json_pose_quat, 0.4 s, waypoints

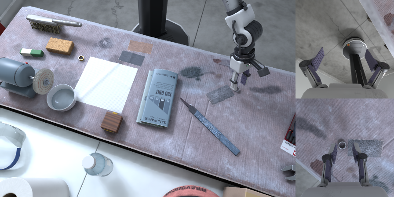R 801 -97 954, 41 1 -91, 3 -100 0, 39. L 680 249 1176, 0 0 -100, 0 -100 0, 96. Camera 956 -574 1664, -35 16 -92, 45 89 -1
{"right": {"position": [0.801, -0.097, 0.954], "rotation": [0.001, -0.978, -0.013, -0.207], "gripper": 0.039}, "left": {"position": [0.680, 0.249, 1.176], "rotation": [0.000, 1.000, 0.000, -0.001], "gripper": 0.096}}

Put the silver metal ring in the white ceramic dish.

{"right": {"position": [0.809, -0.088, 0.922]}}
